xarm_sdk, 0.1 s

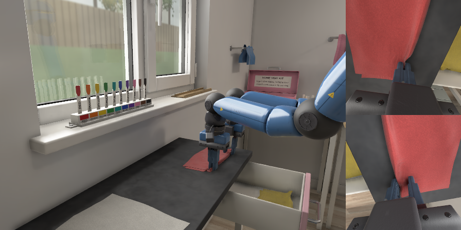R 526 -166 793, 5 -1 -100, 100 0 5, 22. L 530 10 794, 0 0 -100, -100 1 0, 3. Base. Camera 260 771 1163, 48 -84 -23, -87 -50 0
right.set_servo_cartesian([526.3, -166.0, 793.4, 177.2, 0.3, 90.0])
right.set_gripper_position(202)
left.set_servo_cartesian([530.4, 10.3, 794.1, 180.0, 0.2, -90.4])
left.set_gripper_position(30)
base.move(0.0, 0.0, 0.0)

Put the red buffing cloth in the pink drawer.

right.set_servo_cartesian([527.9, -166.5, 789.1, 177.9, 0.2, 90.0])
right.set_gripper_position(148)
left.set_servo_cartesian([532.3, 11.4, 790.8, 180.1, 0.3, -90.4])
left.set_gripper_position(56)
base.move(-0.1, 0.0, 0.0)
